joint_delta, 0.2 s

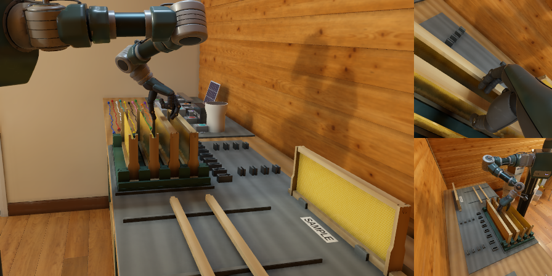R joints 99 58 -118 125 49 -93 125, 470 -260 1047, 1 -4 -100, 60 -80 4, 46, tips 15 16 125, 24 77 125, 7 77 126, -10 40 66, -21 39 59. Torso joints 829. Base. Camera -715 -898 1323, 90 36 -25, 38 -93 3

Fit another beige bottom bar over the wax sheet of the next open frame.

R532507508510528486483499t500500500i500499500r500500499l500499499 T501 B500500500
